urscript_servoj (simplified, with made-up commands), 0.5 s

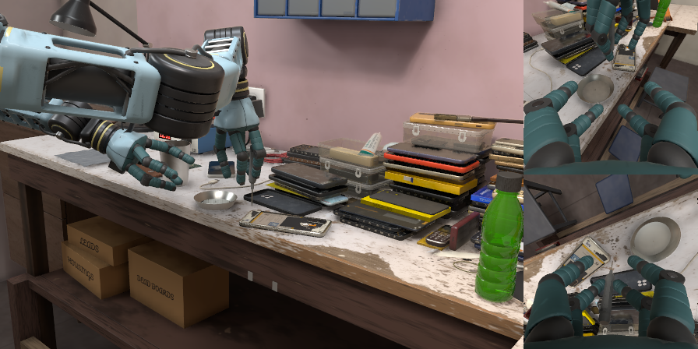R joints 76 27 -70 73 -114 99 150, 580 -174 793, 8 -11 -99, 31 95 -8, 44, tips 19 -30 131, 19 30 131, -19 10 129, -19 -14 131. L joints 61 37 -86 108 -154 25 -48, 514 -62 777, 52 -74 -42, -82 -57 0, 87, tips 19 52 131, 19 -51 131, -19 -18 131, -19 18 131. Torso joints 541. Camera -100 -897 1070, 68 68 -27, 71 -71 1
right: servoj([1.3219, 0.4685, -1.2254, 1.2806, -1.9882, 1.7362, 2.6106])
right: rq_move(155)
right: set_thumb([0.019, -0.030, 0.131])
right: set_index([0.019, 0.030, 0.131])
right: set_middle([-0.019, 0.010, 0.129])
right: set_ring([-0.019, -0.014, 0.131])
left: servoj([1.0598, 0.6478, -1.5008, 1.8848, -2.6923, 0.4350, -0.8354])
left: rq_move(57)
left: set_thumb([0.019, 0.052, 0.131])
left: set_index([0.019, -0.051, 0.131])
left: set_middle([-0.019, -0.018, 0.131])
left: set_ring([-0.019, 0.018, 0.131])
set_torso([0.541])

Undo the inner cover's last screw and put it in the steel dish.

right: servoj([1.3235, 0.4128, -1.2148, 1.2129, -2.0114, 1.7670, 2.8589])
right: set_middle([-0.019, -0.005, 0.122])
right: set_ring([-0.019, 0.004, 0.123])
left: rq_move(58)
left: set_thumb([0.019, 0.051, 0.131])
left: set_middle([-0.019, -0.018, 0.130])
left: set_ring([-0.019, 0.018, 0.130])
